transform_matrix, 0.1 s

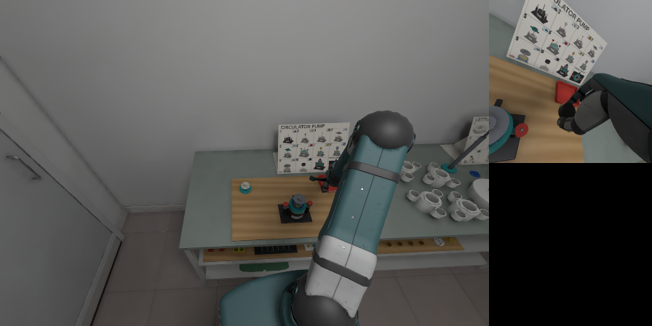R 511 -313 964, 0 0 -100, 80 -59 0, 15, tips 15 27 124, 16 68 125, 6 45 63. Camera 18 158 1739, 67 -12 -73, -18 -98 0
matrix: 0.595 0.804 -0.003 0.511 0.804 -0.595 0.004 -0.313 0.002 -0.005 -1.000 0.964; gripper: 0.015; thumb: 0.015 0.027 0.124; index: 0.016 0.068 0.125; middle: 0.006 0.045 0.063

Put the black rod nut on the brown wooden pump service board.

matrix: 0.646 0.764 -0.004 0.511 0.764 -0.646 0.001 -0.364 -0.002 -0.004 -1.000 0.953; gripper: 0.000; thumb: 0.016 0.037 0.122; index: 0.017 0.059 0.123
